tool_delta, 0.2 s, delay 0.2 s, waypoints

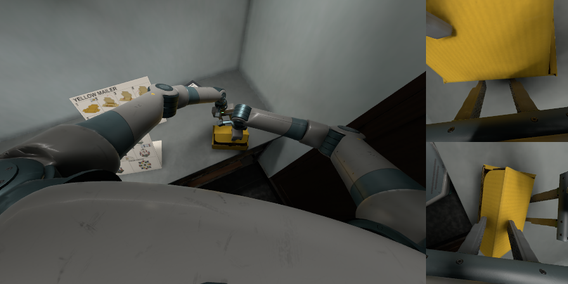R 116 737 413, 1 98 20, 5 -20 98, 46. L 102 831 533, 30 94 -14, -95 31 5, 48. Base. Camera 874, 0 90 45, 100 0 0

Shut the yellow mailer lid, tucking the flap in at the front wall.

R500498523489500500499 L500500500500500500500 B500500500
